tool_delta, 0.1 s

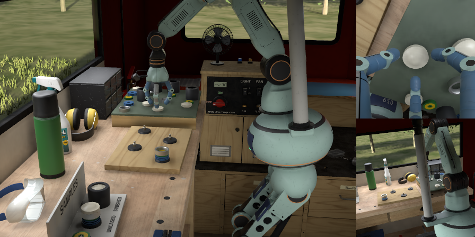R -81 512 1666, 0 100 1, 7 -1 100, 53, tips 0 -35 146, 30 17 146, -30 17 146. Base. Camera 609, 0 33 94, 100 0 0

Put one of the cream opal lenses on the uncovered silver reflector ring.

R500500509t500501500i500499500m500500500 B500500500
